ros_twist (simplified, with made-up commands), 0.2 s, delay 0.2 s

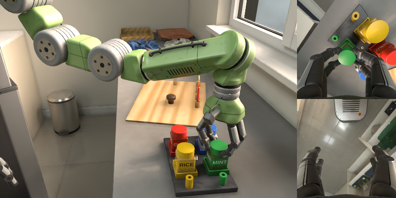R 383 -68 137, 0 0 -100, 0 100 0, 126, tips 18 -74 147, 18 74 147, -18 74 147, -18 -74 147. L 576 456 96, 0 0 -100, -99 -16 0, 26, tips 19 22 146, 18 -21 146, -18 -21 146, -18 23 147. Base. Camera 869 -15 508, -69 56 -46, 64 77 -2

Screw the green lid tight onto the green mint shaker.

right_twist: {linear: {x: 0.000, y: 0.000, z: 0.000}, angular: {x: 0.00, y: 0.00, z: 0.00}}
right_gripper: {position: 0.126}
right_thumb: {thumb_x: 0.000, thumb_y: 0.000, thumb_z: 0.000}
right_index: {index_x: 0.000, index_y: 0.000, index_z: 0.000}
right_middle: {middle_x: 0.000, middle_y: 0.000, middle_z: 0.000}
right_ring: {ring_x: 0.000, ring_y: 0.000, ring_z: 0.000}
left_twist: {linear: {x: 0.003, y: 0.002, z: 0.000}, angular: {x: 0.00, y: 0.00, z: -2.01}}
left_gripper: {position: 0.012}
left_thumb: {thumb_x: 0.000, thumb_y: 0.000, thumb_z: 0.000}
left_index: {index_x: 0.000, index_y: 0.000, index_z: 0.000}
left_middle: {middle_x: 0.000, middle_y: 0.000, middle_z: 0.000}
left_ring: {ring_x: 0.000, ring_y: 0.000, ring_z: 0.000}
cmd_vel: {linear: {x: 0.000, y: 0.000}, angular: {z: 0.00}}
